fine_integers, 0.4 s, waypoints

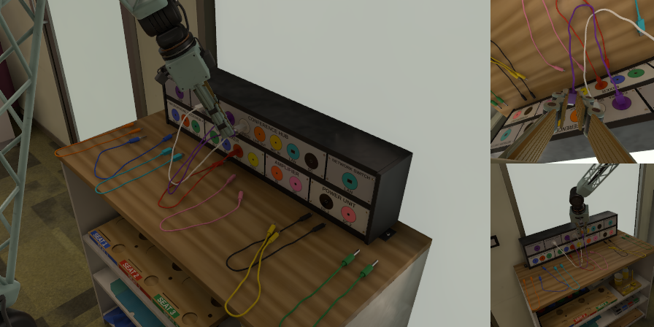R 294 -718 196, -25 -34 -91, 82 -57 -1, 16. Base. Camera -547 -4 817, 61 -57 -56, -69 -73 0
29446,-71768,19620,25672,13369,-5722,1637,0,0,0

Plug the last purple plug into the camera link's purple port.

44528,-73487,20330,23304,16366,-5106,0,-5,13,1
